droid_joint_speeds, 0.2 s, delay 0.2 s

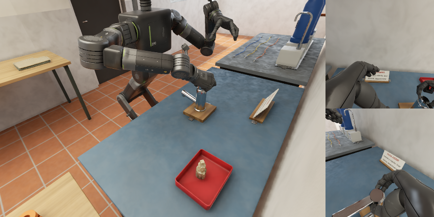R joints 99 56 -109 101 129 -36 -1, 458 -132 166, -34 49 -80, 82 57 0, 34, tips 17 21 124, 24 70 125, 6 70 124, -10 43 56, -22 42 50. L joints 42 32 -8 138 52 -95 76, 422 126 322, 21 -71 -67, -98 -18 -11, 96, tips 15 12 123, 21 -106 124, 4 -106 125, -13 -107 122, -28 -104 102. Torso joints 291. Base. Camera 762 -756 546, -54 59 -60, 77 64 -7

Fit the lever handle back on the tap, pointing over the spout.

[0.00, 0.00, 0.00, 0.00, 0.00, 0.00, 0.00, 0.78, -0.011, -0.113, 0.033, 0.007, 0.053, 0.015, 0.000, 0.047, 0.016, 0.000, 0.000, 0.000, 0.000, 0.000, 0.000, 0.00, 0.00, 0.00, 0.00, 0.00, 0.00, 0.00, 0.00, 0.000, 0.000, 0.000, 0.000, 0.000, 0.000, 0.000, 0.000, 0.000, 0.000, 0.000, 0.000, 0.000, 0.000, 0.000, 0.000, 0.000, 0.000, 0.00]
